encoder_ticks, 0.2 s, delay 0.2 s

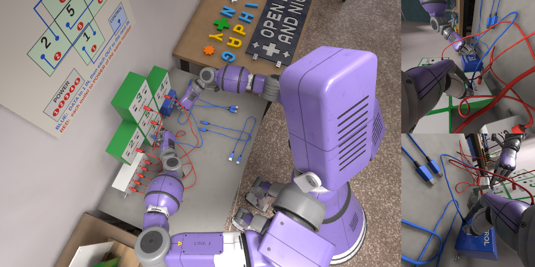R joints 72 29 -50 56 102 -53 -117, 631 -136 46, 55 18 -82, -19 98 8, 2, tips 13 35 124, 18 59 126, 7 45 63, -10 44 55. L joints 107 40 -117 102 -9 -28 39, 594 75 123, 77 11 -62, -18 98 -5, 0, tips 16 -40 125, 18 -64 126, 6 -45 63, -10 -43 56. Torso joints 443. Base. Camera 245 257 1094, 20 -29 -93, -84 -55 -1
2863,2384,1479,2683,3204,1446,722,2,13,35,124,18,59,126,7,45,63,-10,44,55,3266,2507,715,3212,1941,1726,2495,0,16,-40,125,18,-64,126,6,-45,63,-10,-43,56,443,0,0,2048

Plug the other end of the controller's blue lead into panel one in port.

2863,2383,1480,2681,3205,1444,719,0,17,47,121,18,48,122,7,45,62,-10,44,55,3266,2506,714,3209,1942,1728,2495,0,17,-64,116,19,-40,118,6,-45,63,-10,-43,56,443,0,0,2048
